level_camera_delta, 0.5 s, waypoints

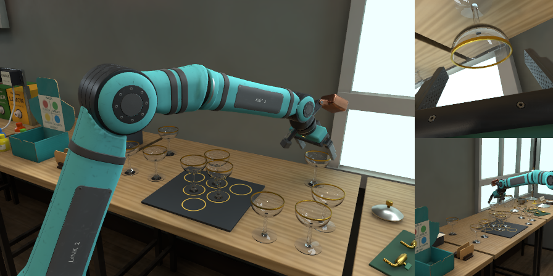R 374 410 1002, 50 78 38, -60 0 80, 110. Camera 540, 0 34 94, 100 -1 0

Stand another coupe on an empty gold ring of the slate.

R507524505
